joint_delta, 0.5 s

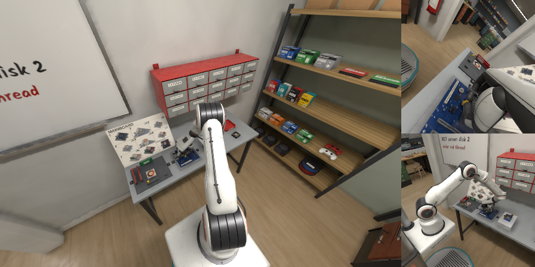R joints 25 53 87 -117 -72 54, 614 -113 34, 12 2 -99, -2 100 1, 0, tips 24 52 155, 26 79 157, 9 63 90, -14 59 81, -31 59 73. Torso joints 578. Base. Camera 12 113 881, 61 -37 -70, -52 -85 0

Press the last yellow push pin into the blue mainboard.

R500496501500497504506t500496500i499506500m500498510r500499506l501498506 B500500500
